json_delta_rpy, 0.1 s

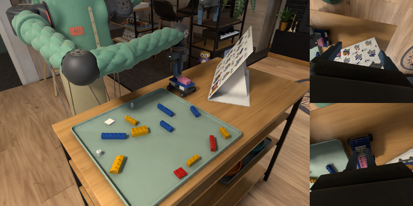R 517 325 91, 0 0 -100, -8 100 0, 25. L 438 600 300, 0 0 -100, 0 100 0, 110. Base. Camera 1260 -322 558, -69 46 -55, 57 82 -3

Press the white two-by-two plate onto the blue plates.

{"right": {"position": {"x": 0.5, "y": 0.1, "z": -2.0}, "grip": 0.00}}
